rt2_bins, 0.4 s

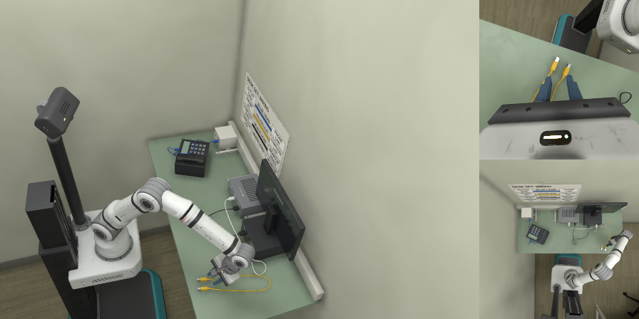R 427 -330 84, -38 20 -90, -35 87 34, 30. Base. Camera 187 -1031 1458, 27 66 -70, 96 -28 10

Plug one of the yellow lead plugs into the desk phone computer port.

0 117 121 124 135 130 70 186 128 128 128
